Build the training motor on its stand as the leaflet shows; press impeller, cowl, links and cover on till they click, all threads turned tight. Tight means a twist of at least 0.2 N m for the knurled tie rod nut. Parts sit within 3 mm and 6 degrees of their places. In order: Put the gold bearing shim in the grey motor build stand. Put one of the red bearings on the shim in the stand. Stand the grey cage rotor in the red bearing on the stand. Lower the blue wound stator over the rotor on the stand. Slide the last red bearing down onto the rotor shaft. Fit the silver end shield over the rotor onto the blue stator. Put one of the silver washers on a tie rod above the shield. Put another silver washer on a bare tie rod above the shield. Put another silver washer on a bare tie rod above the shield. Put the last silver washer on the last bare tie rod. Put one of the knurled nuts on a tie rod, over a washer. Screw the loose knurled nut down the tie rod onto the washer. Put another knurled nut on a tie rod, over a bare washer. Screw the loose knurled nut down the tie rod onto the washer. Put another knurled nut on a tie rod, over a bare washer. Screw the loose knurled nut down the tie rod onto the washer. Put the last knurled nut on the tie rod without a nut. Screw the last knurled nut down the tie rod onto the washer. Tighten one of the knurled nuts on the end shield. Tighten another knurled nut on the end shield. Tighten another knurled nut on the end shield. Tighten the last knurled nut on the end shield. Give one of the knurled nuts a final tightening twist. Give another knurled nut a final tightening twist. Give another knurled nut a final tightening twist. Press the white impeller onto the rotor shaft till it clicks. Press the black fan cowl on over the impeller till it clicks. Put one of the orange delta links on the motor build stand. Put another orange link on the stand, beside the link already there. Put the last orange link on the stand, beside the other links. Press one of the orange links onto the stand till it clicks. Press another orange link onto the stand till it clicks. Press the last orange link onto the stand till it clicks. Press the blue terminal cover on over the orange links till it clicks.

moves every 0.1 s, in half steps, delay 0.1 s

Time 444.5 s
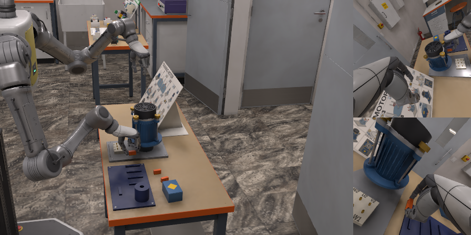C525 R458722635516599504597483520016t515527634i517569635m507548568r489546560e390690548 L460663727500600499423500563026t514478634i516420635m507453580r489457571e375665760

R440482581500498500500t502520495e490524576
R449484585t502520495e497520581
R456486581t502520495e499514580
R467496569t503520495
R479508551500498502500
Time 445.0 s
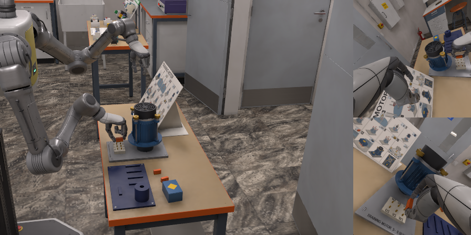C525 R442718656516599503596483521016t515527634i517569635m507548568r489546560e386696567 L461663727500600499423500563026t514478634i516420635m507453580r489457571e375665760

R494524529
R506532511
R508522502
R502506498
hold
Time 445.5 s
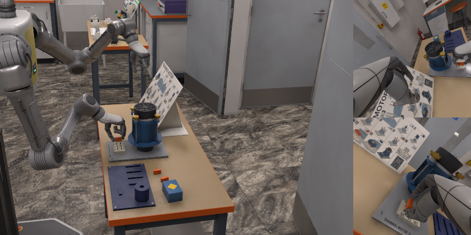C525 R441724664515599503596484522016t515527634i517569635m507548568r489546560e385696574 L461663727500600499423500563026t514478634i516420635m507453580r489457571e375665760

hold
hold
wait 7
R500500498500502500500
R500500498498504502500
R498500500498504502500
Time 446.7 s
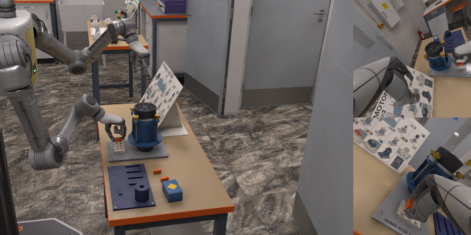C525 R441724664515599503596484521016t515527634i517569635m507548568r489546560e385696574 L460663727500600499423500563026t514478634i516420635m507453580r489457571e375665760

R498498500498502502500
R498500498498502502500
R500500498498504502500
R500500498498504502500
R498498498498502502500
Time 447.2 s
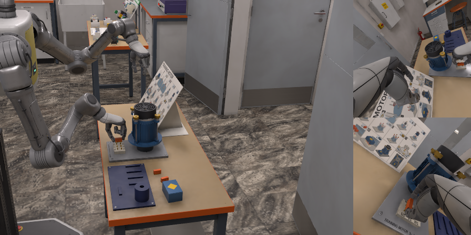C525 R441724664514599500597487519016t515527634i517569635m507548568r489546560e385697577 L460663727500600499423500563026t514478634i516420635m507453580r489457571e375665760

R498500500498502502500
R498502500498502502500
R498506498
R498508498
R498510498e507498497
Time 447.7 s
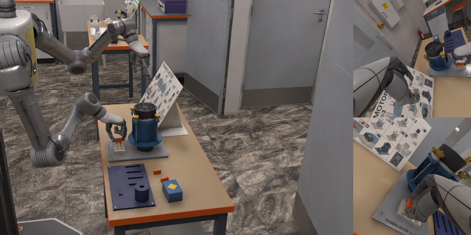C525 R441725664512599498598488517016t515527634i517569635m507548568r489546560e385697578 L460663727500600499423500563026t514478634i516420635m507453580r489457571e375665760

R498508498
R498508498
R498506498t505521495
hold
R498502498
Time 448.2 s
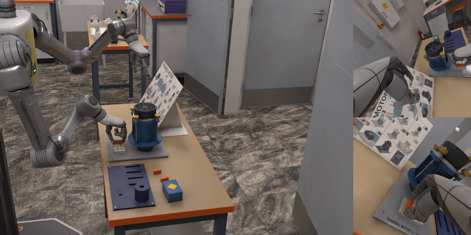C525 R441727664512599498598488517016t515527634i517569635m507548568r489546560e385697578 L460663727500600499423500563026t514478634i516420635m507453580r489457571e375665760

hold
hold
R498498498
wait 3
Rt503513497i501489497
Rt500502500i500498500
